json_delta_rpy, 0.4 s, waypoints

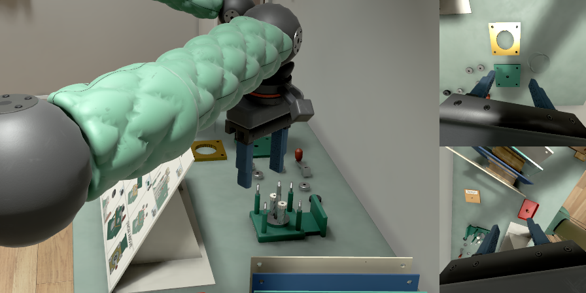R 789 -110 313, 0 0 -100, -77 -64 0, 58. L 819 562 133, 0 0 -100, 15 99 0, 72. Camera 647 -1041 845, 8 88 -46, 100 -7 2

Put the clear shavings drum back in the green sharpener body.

{"right": {"position": {"x": -0.1, "y": -0.1, "z": -0.2}}, "left": {"position": {"x": -11.5, "y": 72.3, "z": -13.8}, "rotation": {"roll": 0.4, "pitch": 0.2, "yaw": 11.8}, "grip": 0.69}}
